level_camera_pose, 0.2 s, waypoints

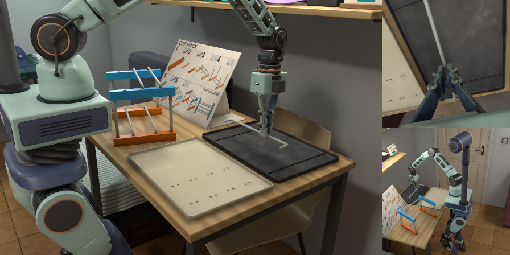R 234 414 1001, 0 100 -9, 86 4 52, 6. Base. Camera 498, 0 37 93, 100 0 0
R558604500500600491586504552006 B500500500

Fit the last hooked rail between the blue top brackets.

R553593505514599495586490550000
